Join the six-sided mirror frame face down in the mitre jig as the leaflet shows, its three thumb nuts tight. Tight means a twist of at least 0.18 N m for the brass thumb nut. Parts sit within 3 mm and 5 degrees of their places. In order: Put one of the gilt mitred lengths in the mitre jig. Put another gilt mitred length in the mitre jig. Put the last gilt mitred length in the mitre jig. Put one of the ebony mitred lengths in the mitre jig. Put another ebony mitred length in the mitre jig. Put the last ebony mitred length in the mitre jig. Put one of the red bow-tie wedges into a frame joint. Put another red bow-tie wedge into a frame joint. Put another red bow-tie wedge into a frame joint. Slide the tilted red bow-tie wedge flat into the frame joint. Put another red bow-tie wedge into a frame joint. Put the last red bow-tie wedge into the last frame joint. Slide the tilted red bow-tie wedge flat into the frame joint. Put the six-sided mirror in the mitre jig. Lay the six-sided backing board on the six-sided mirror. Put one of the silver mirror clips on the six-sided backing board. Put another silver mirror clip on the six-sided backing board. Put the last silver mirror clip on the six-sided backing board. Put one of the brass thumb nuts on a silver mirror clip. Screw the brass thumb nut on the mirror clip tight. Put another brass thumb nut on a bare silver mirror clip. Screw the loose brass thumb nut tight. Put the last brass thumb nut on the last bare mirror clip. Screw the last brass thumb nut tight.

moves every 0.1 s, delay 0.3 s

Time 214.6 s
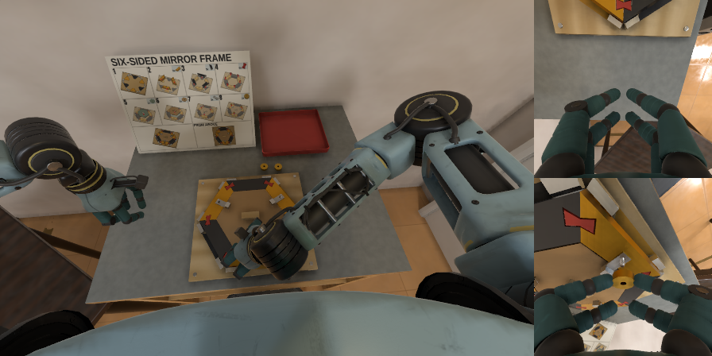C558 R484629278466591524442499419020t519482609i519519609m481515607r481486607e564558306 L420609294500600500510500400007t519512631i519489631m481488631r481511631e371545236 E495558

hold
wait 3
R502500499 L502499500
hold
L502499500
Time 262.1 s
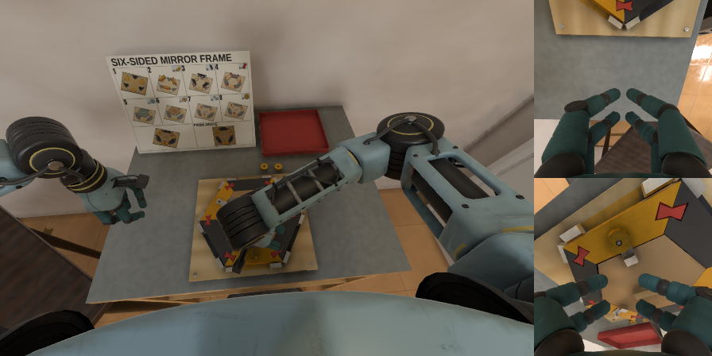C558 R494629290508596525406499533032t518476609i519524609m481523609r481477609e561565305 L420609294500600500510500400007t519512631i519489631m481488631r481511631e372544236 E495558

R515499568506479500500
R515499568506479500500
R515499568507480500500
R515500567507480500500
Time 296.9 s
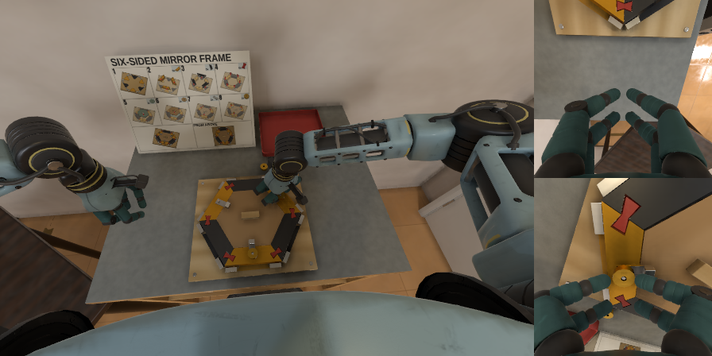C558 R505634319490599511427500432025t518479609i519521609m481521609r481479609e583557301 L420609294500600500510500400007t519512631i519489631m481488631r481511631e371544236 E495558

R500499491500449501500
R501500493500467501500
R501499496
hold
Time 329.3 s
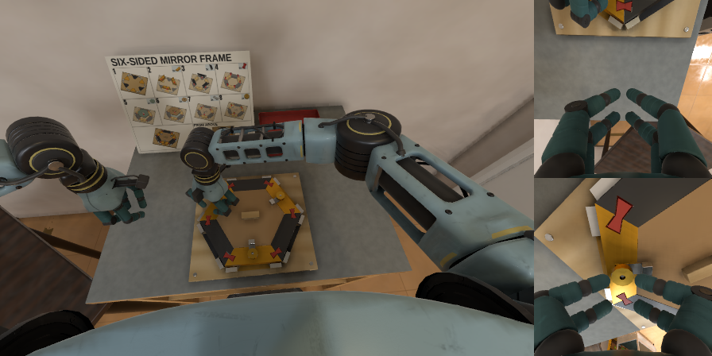C558 R461634307493599487588500453026t518479609i519520609m481521609r481479609e540563303 L421609294500600500510500400007t519512631i519489631m481488631r481511631e372544236 E495558

R501503499500502501500i500498499m500498499r500502499
R499502500500514501500t500501499i500496498m500497498r500503498
R497502502499529500500
R496502505499547500500i500497499e503500501
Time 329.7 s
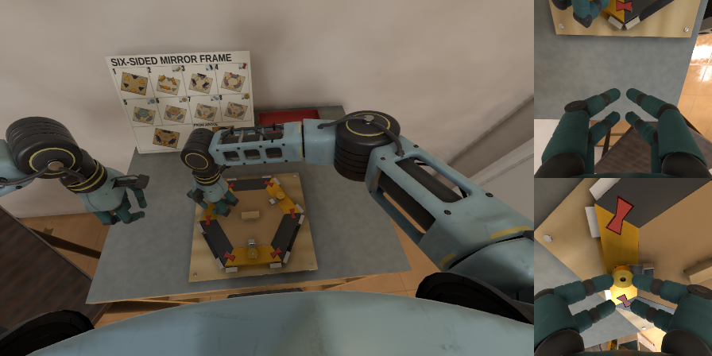C558 R461634307493599487588500453018t518483609i519517609m481516609r481483609e539564302 L420609294500600500510500400007t519512631i519489631m481488631r481511631e372544236 E495558

R495502507500560500500e504501501
R496502510500568500500e504500501
R497502511500572501500
R500501512500572501500
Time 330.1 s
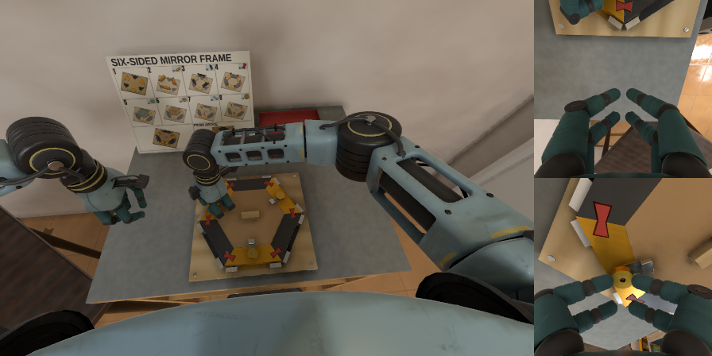C558 R460635308489599490566500425018t518482608i519517608m481514607r481486607e540564303 L420609294500600500510500400007t519512631i519489631m481488631r481511631e371544236 E495558

R502502512500572501500
R505502511500572501500
R507502510500573501500e497504498
R509502509500573501500e495503498
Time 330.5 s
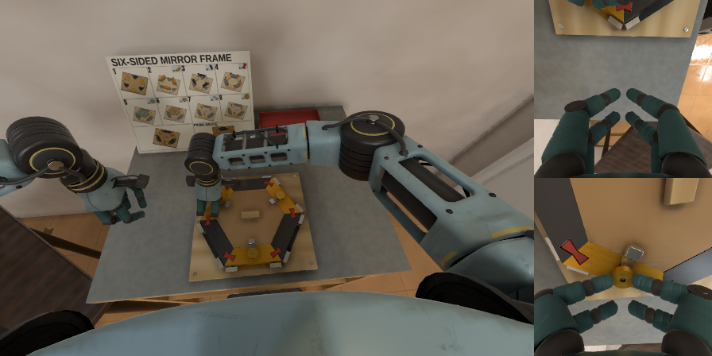C558 R459635312485599502489501401018t518482608i519517608m481514607r481486607e541564303 L420609294500600500510500400007t519512631i519489631m481488631r481511631e371544237 E495558

R511502507500573500500
R513501505500572500500
R513501503501572500500
R514502500501572500500
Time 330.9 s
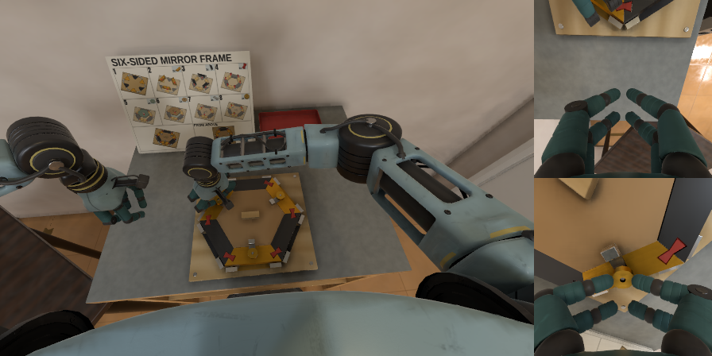C558 R461635316491599512418500443018t518482608i519517608m481514607r481486607e541565303 L420610294500600500510500400007t519512631i519489631m481488631r481511631e372544237 E495558

R514502497501573500500e492510494
R513502495501573500500e492510494
R511502493500573499500e492510493
R510502491500572499500e493512493
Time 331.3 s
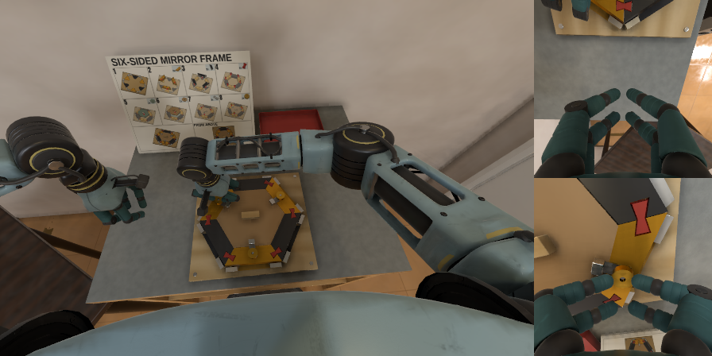C558 R465635317503599515403500523018t518482608i519517608m481514607r481486607e539568301 L421609294500600500510500400007t519512631i519489631m481488631r481511631e372544237 E495558

R508502489500572499500e494513492
R505502488501572499500e495514492
R503502488501571499500e497514492
R501502489500563500500e498513493
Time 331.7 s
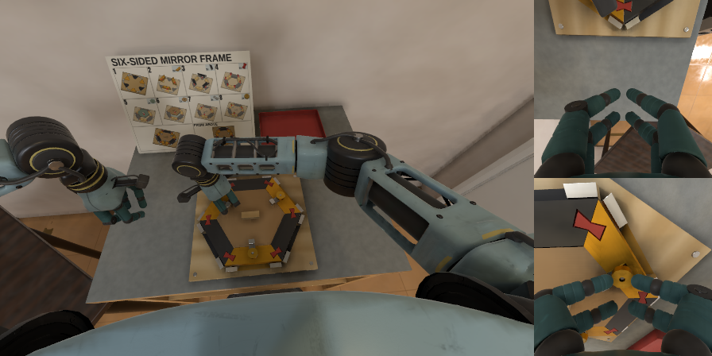C558 R468635314513599507453500588018t518482608i519516608m481514607r481486607e537571299 L421609294500600500510500400007t519512631i519489631m481488631r481511631e372544237 E495558

R500502491500552500500i500499500
R500501494500534499500t500501500
Rt500499500i500501500m500501500r500499500
R502499498t500497500i500503500m500503500r500497500
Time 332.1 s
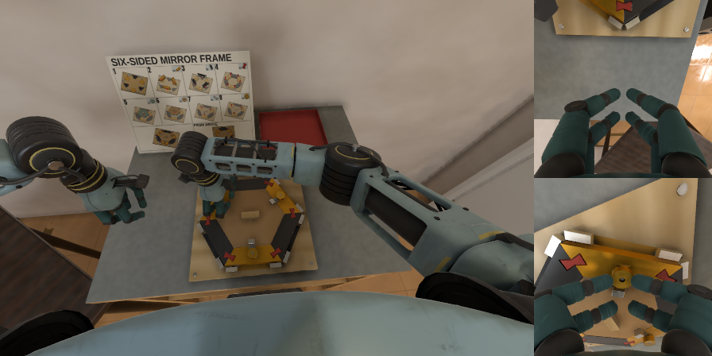C558 R469635310514599495530500595018t518482608i519516608m481514607r481486607e536576297 L421609294500600500510500400007t519512631i519489631m481488631r481511631e372544237 E495558

R502498499500500500500
R503497501500486500500
R503496504500471500500
R503497507500453500500m500503500r500497500
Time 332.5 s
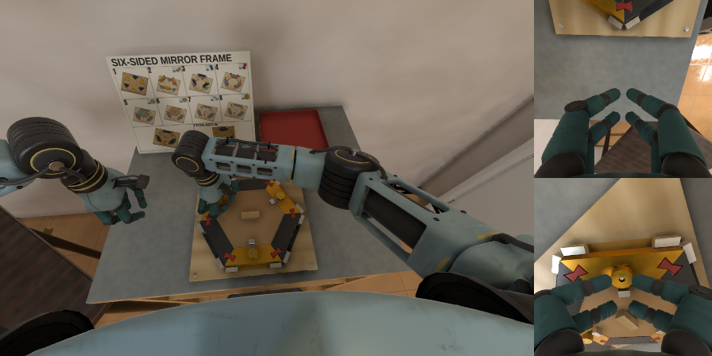C558 R469635309514599493550500587021t518480608i519518608m481515607r481484607e536578296 L421610294500600500510500400007t519512631i519489631m481488631r481511631e372544236 E495558

R502498509500440500500i500501501m500504501r500497501
R500499510500432500500t500500501r500497502e501486507
R498499510500429500500i500501501e503484508
R496499510500428500500m500502501r500498501e503485508
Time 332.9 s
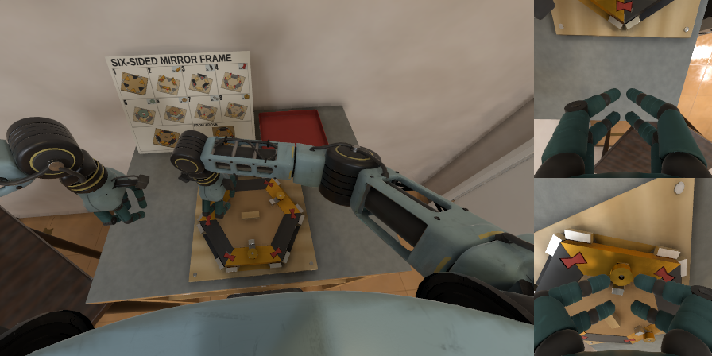C558 R469634311515599498514500599024t518479608i519519608m481518607r481482607e536576297 L421610294500600500510500400007t519512631i519489631m481488631r481511631e372544236 E495558

R494499509500428500500m500501501e505486507
R492499507500428500500e505488506
R491499504500428500500i500501500e506489506
R490500502500428500500e506491505
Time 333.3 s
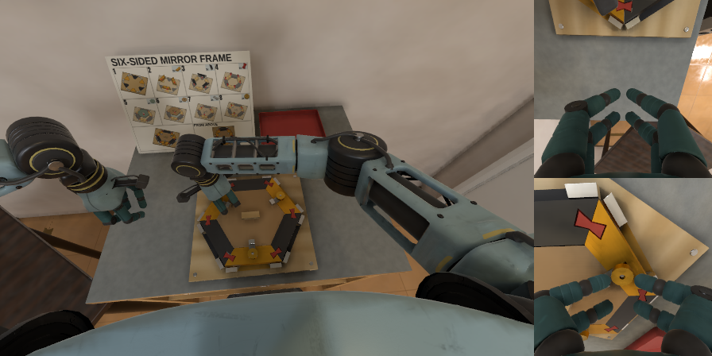C558 R468634315512599510436500577025t518479609i519520609m481520608r481480609e537571299 L421609294500600500510500400007t519512631i519489631m481488631r481511631e372544236 E495558

R489499499500428500500e507493504
R490499497500428500500e506493504
R490499495500427500500e506494503
R491500492500427500500e505494503
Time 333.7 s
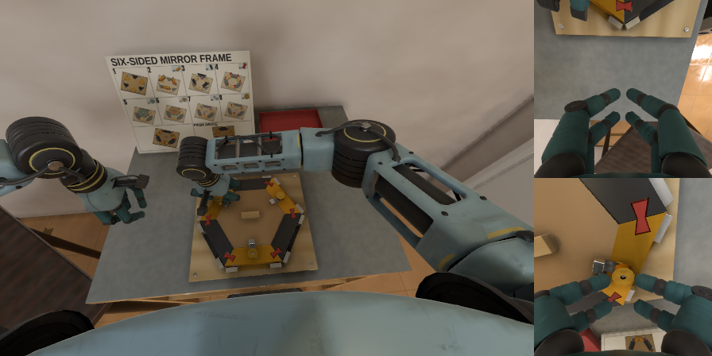C558 R464634317501599516400500503026t518479609i519521609m481521609r481479609e539567301 L421609294500600500510500400007t519512631i519489631m481488631r481511631e372544236 E495558

R493499491500428501500e504494503
R495499489500428501500
R497499488500428501500
R500499487500428500500
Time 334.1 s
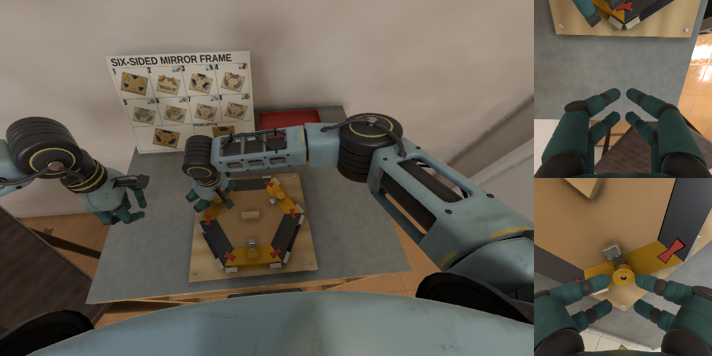C558 R460634315489599511433501426026t518479609i519521609m481521609r481479609e541565302 L420609294500600500510500400007t519512631i519489631m481488631r481511631e372544236 E495558

R502499487500428500500
R505499488500428500500
R507500489500429501500e494498499
R508500491500437501500
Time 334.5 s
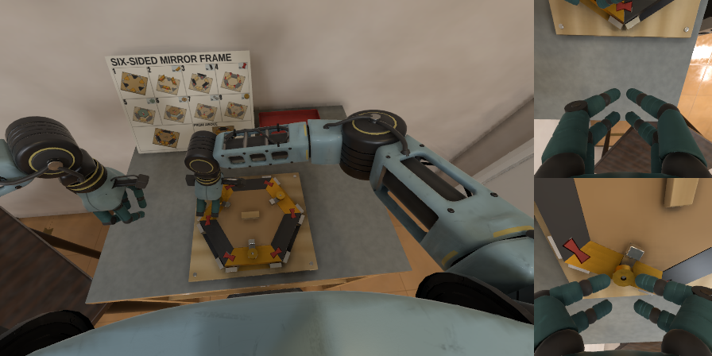C558 R459634311485599498511500401026t518479609i519521609m481521609r481479609e542564303 L420609294500600500510500400007t519512631i519489631m481488631r481511631e372544236 E495558

R507500493500448501500
R505499496500467500500
hold
hold
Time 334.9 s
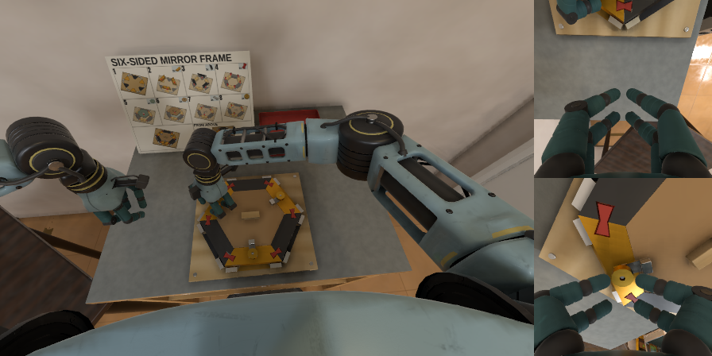C558 R461634307490599488579500439026t518479609i519521609m481521609r481479609e541564303 L421610294500600500510500400007t519512631i519489631m481488631r481511631e372544236 E495558

hold
hold
R501502499t500505500i500495500m500495500r500505500
R501504499
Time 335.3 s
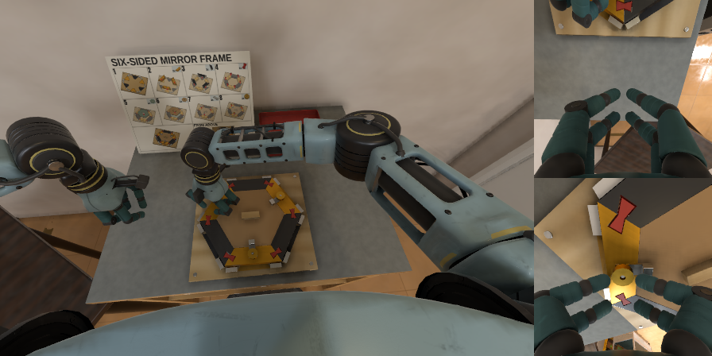C558 R462634307493599486590500457026t518479609i519521609m481521609r481479609e540564302 L421610294500600500510500400007t519512631i519489631m481488631r481511631e372544236 E495558

R501504499t500505500m500495500r500505500
R501503499500502500500t500501499i500499499m500499499r500501499
R500503500500514500500t500502498i500497498m500497498r500503498
R498502502500529500500m500498498r500502498
R496502505500547500500e505501501
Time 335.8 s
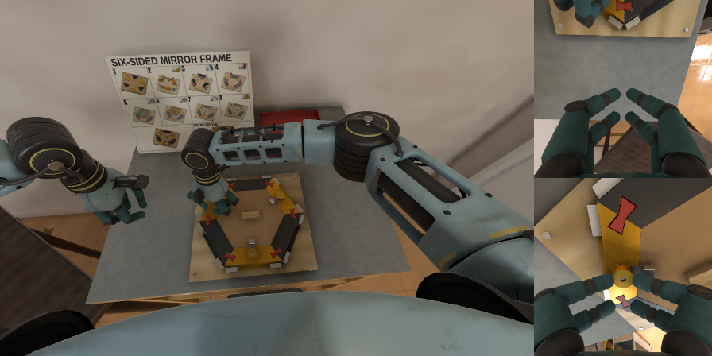C558 R461635307493599486590500457018t518483609i519518609m481516609r481483609e539564302 L421610294500600500510500400007t519512631i519489631m481488631r481511631e372544236 E495558

R495502507500560501500e505499502
R496501509500568501500e505499502
R497501510500571501500
R500501511499572501500
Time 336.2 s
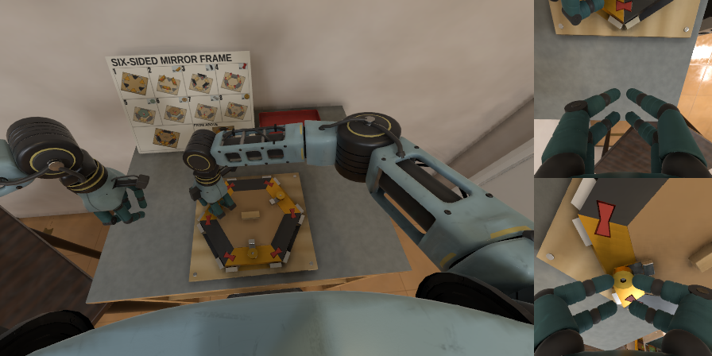C558 R460635308489599490568500427018t518483608i519518608m481514607r481485607e540564303 L421610294500600500510500400007t519512631i519489631m481488631r481511631e372544236 E495558

R502501512500573501500
R505502511500573501500
R507502510500573500500
R509502509500573500500e495504497
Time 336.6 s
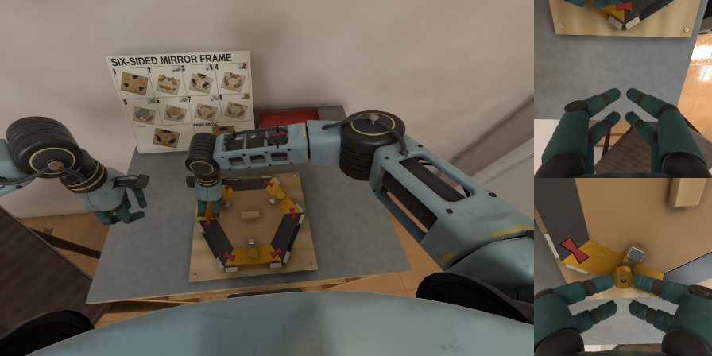C558 R459635312485599501493500400018t518483608i519518608m481514607r481485607e542564303 L421609294500600500510500400007t519512631i519489631m481488631r481511631e372544236 E495558

R511501507500572500500e494504497
R512501505501572501500e493505497
R513501503501572501500e493508496
R513502500501573500500e492510494
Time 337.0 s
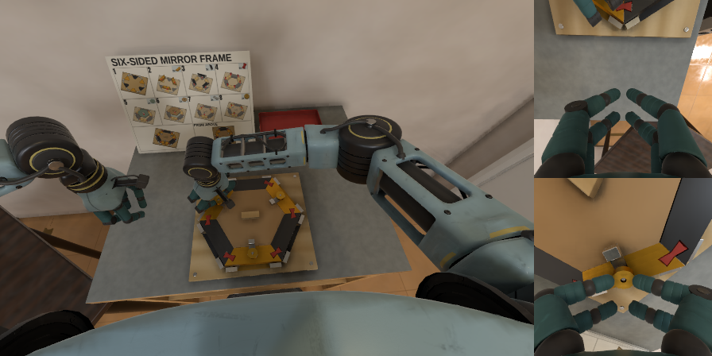C558 R461635316491599512420500440018t518483608i519518608m481514607r481485607e541566302 L420609294500600500510500400007t519512631i519489631m481488631r481511631e372544236 E495558

R513502498500573500500e491510494
R513502495500573500500
R511502493500572500500
R510501491500572499500
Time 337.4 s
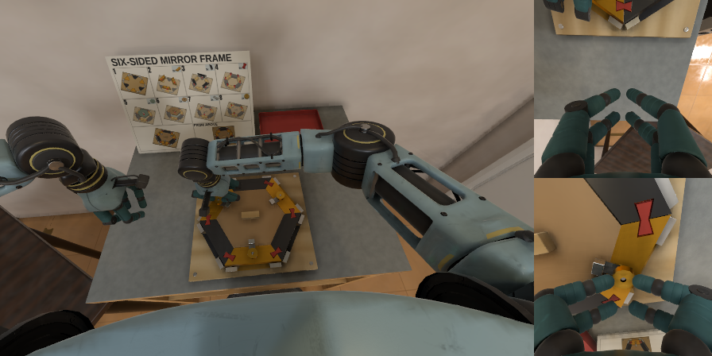C558 R465635317503599515402500520018t518483608i519518608m481514607r481485607e539568301 L420609294500600500510500400007t519512631i519489631m481488631r481511631e371544237 E495558

R508501490500573499500
R506502488500573499500e494513492
R503502488501571499500e496511493
R501502489500563499500
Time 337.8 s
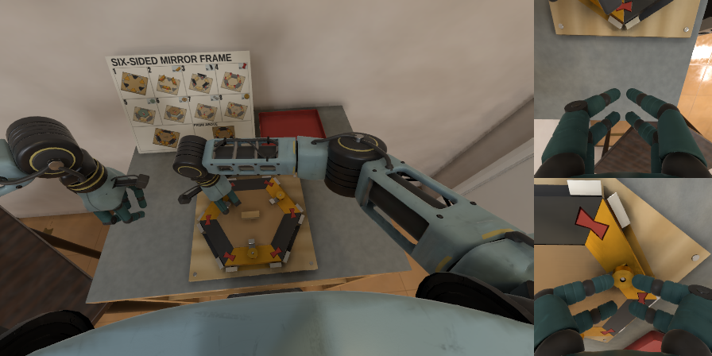C558 R468635314513599507450500586018t518483608i519517607m481514607r481485607e537572299 L420609294500600500510500400007t519512631i519489631m481488631r481511631e372544237 E495558

R501502491500552499500t500501500
R501501494500534500500i500499500
R501500497t500499500i500501500m500501500r500499500
R502499499t500497500i500503500m500503500r500497500
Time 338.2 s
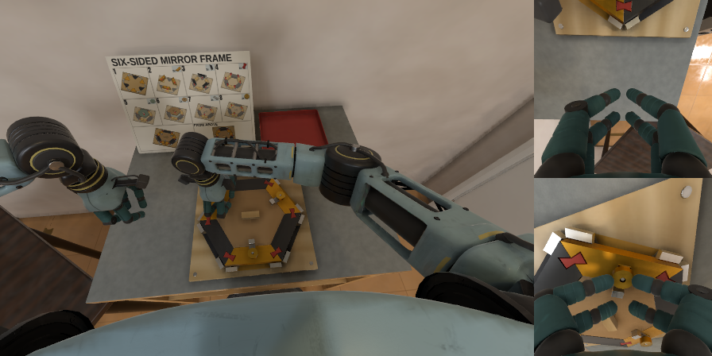C558 R469635310515599496526500597018t518483608i519517607m481514607r481485607e536576297 L421609294500600500510500400007t519512631i519489631m481488631r481511631e372544237 E495558

R502498500500500499500
R503497501500486499500
R503496504500470500500i500501500
R502497507500452500500i500499500
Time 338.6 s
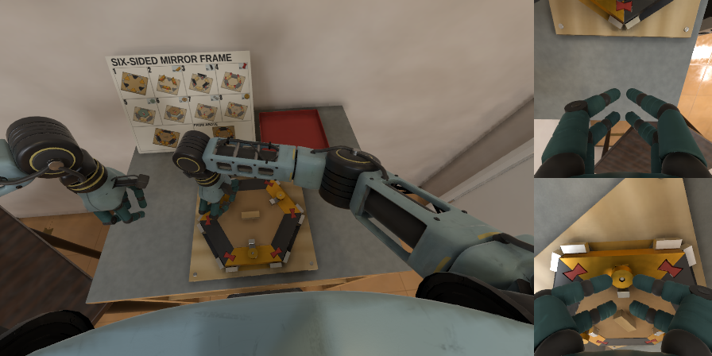C558 R469635309513599493546500589022t518481608i519519608m481516607r481484607e536578296 L421609294500600500510500400007t519512631i519489631m481488631r481511631e372544236 E495558

R501498509500439500500i500500501m500503501r500498501e500485507
R499499510500431500500t500500501i500501501r500497501e501484507
R498499511500428500500m500503502r500497502e503484508
R496499510500427500500i500501501e504486507
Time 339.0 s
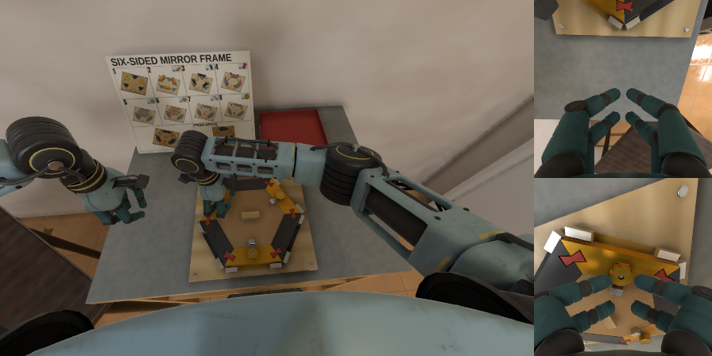C558 R469634311515599499510500600024t518479608i519520608m481517607r481482607e536576297 L421609294500600500510500400007t519512631i519489631m481488631r481511631e372544236 E495558

R493499508500427500500e505488506
R491499506500426500500e506488506
R490499504500426500500m500501500
R489499501500426500500
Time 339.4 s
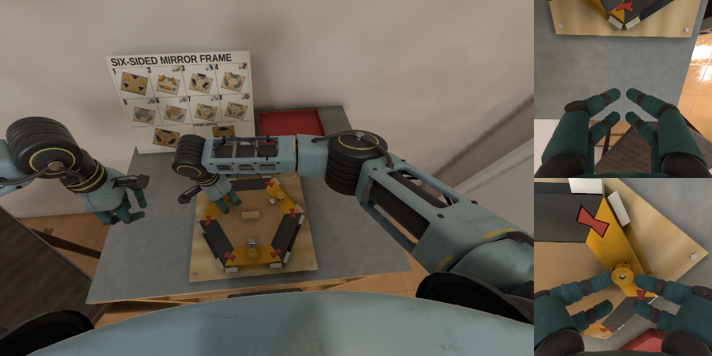C558 R468634315511599511432500573025t518479609i519521609m481520609r481480609e537571299 L421609294500600500510500400007t519512631i519489631m481488631r481511631e372544236 E495558

R489499498500427500500
R490499496500427501500
R490499494500427501500e506492504
R492500491500427501500
